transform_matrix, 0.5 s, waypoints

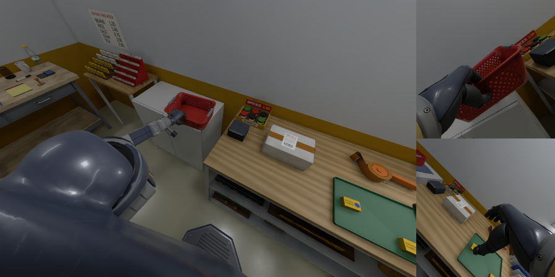R 381 -381 399, 35 13 -93, 87 32 38, 84, tips 15 -3 125, 21 96 125, 4 96 125, -13 96 121, -27 96 107. L 562 486 162, 57 -3 -82, -82 5 -57, 0, tips 15 -36 123, 20 -51 125, 5 -50 123, -12 -48 121, -28 -87 110. Base. Head 31 52. Camera 97 39 780, 53 32 -79, 51 -86 0
right matrix: -0.340 0.872 0.353 0.381 0.940 0.315 0.129 -0.381 0.001 0.375 -0.927 0.399; gripper: 0.084; thumb: 0.015 -0.003 0.125; index: 0.021 0.096 0.125; middle: 0.004 0.096 0.125; ring: -0.013 0.096 0.121; little: -0.027 0.096 0.107
left matrix: -0.058 -0.819 0.571 0.562 -0.998 0.047 -0.034 0.486 0.001 -0.572 -0.821 0.162; gripper: 0.000; thumb: 0.015 -0.036 0.123; index: 0.020 -0.051 0.125; middle: 0.005 -0.050 0.123; ring: -0.012 -0.048 0.121; little: -0.028 -0.087 0.110
base: 0.000 0.000 0.000
head: 0.538 0.903

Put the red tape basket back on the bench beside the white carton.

right matrix: -0.340 0.872 0.353 0.381 0.940 0.316 0.128 -0.381 0.000 0.375 -0.927 0.399; gripper: 0.083; index: 0.021 0.095 0.125; little: -0.028 0.097 0.106
left matrix: -0.058 -0.817 0.573 0.562 -0.998 0.047 -0.034 0.487 0.001 -0.574 -0.819 0.163; thumb: 0.014 -0.051 0.118; index: 0.020 -0.042 0.121; middle: 0.004 -0.049 0.122; ring: -0.012 -0.046 0.120; little: -0.028 -0.090 0.109
base: -0.046 -0.150 -0.002
